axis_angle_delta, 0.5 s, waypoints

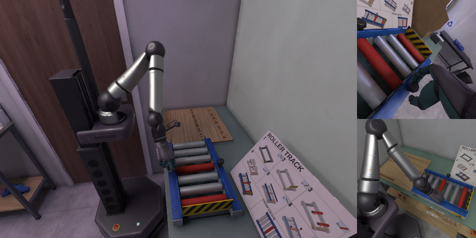R 336 -267 107, -1 1 -100, 28 -96 -1, 38, tips 14 19 124, 27 71 126, 12 73 126, -9 40 58, -21 40 53. Base. Camera 325 -833 745, 9 83 -55, 99 -13 -3

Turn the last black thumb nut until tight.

position: 0.3 -0.1 0.3; rotation: 0.00 -0.01 1.00 67.8; gripper: 3.7; thumb: 0.1 0.2 0.0; index: -0.3 0.2 0.0; middle: -0.5 0.0 0.0; ring: 0.0 -0.1 0.6; little: 0.0 -0.1 0.7
base: 0.0 0.0 0.0
